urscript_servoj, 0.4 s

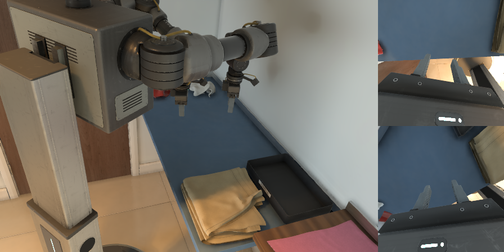R joints 89 16 -111 69 -69 7 24, 608 -187 251, 0 0 -100, -86 -50 0, 51. L joints 92 -16 -115 90 -74 -9 139, 459 -42 252, 23 12 -97, -81 -52 -26, 51. Torso joints 927. Base. Camera -460 -704 924, 69 47 -56, 59 -81 5
servoj([1.5537, 0.2773, -1.9440, 1.2049, -1.2076, 0.1205, 0.4250]) # right
rq_move(137) # right
servoj([1.6021, -0.2722, -2.0154, 1.5712, -1.2963, -0.1631, 2.4238]) # left
rq_move(136) # left
set_torso([0.927])
set_base([0.000, 0.000, 0.0000])

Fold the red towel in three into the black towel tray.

servoj([1.5542, 0.2791, -1.9433, 1.2095, -1.2073, 0.1182, 0.4272]) # right
servoj([1.6024, -0.2729, -2.0152, 1.5723, -1.2973, -0.1635, 2.4255]) # left
set_base([0.000, 0.000, 0.2371])
